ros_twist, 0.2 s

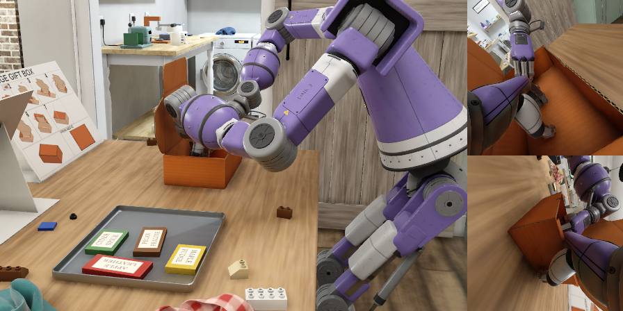R 477 -113 804, 60 1 -80, 7 100 7, 9, tips 16 37 123, 21 60 124, 4 61 124, -12 62 121. L 466 39 799, 0 4 -100, 5 100 5, 48, tips 15 -15 124, 21 -80 126, 4 -78 125, -12 -78 121. Base. Camera 164 1384 1248, 15 -95 -29, -99 -16 1

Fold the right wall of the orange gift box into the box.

right_twist: {linear: {x: 0.000, y: 0.000, z: 0.000}, angular: {x: 0.00, y: 0.00, z: 0.00}}
right_gripper: {position: 0.000}
right_thumb: {thumb_x: 0.010, thumb_y: 0.053, thumb_z: -0.038}
right_index: {index_x: -0.002, index_y: -0.031, index_z: -0.011}
right_middle: {middle_x: 0.002, middle_y: -0.023, middle_z: -0.005}
right_ring: {ring_x: 0.000, ring_y: -0.008, ring_z: -0.003}
left_twist: {linear: {x: 0.000, y: 0.000, z: 0.000}, angular: {x: 0.00, y: 0.00, z: 0.00}}
left_gripper: {position: 0.049}
left_thumb: {thumb_x: 0.000, thumb_y: 0.000, thumb_z: 0.000}
left_index: {index_x: -0.002, index_y: 0.007, index_z: 0.001}
left_middle: {middle_x: 0.000, middle_y: 0.000, middle_z: 0.000}
left_ring: {ring_x: 0.000, ring_y: 0.000, ring_z: 0.000}
cmd_vel: {linear: {x: 0.000, y: 0.000}, angular: {z: 0.00}}
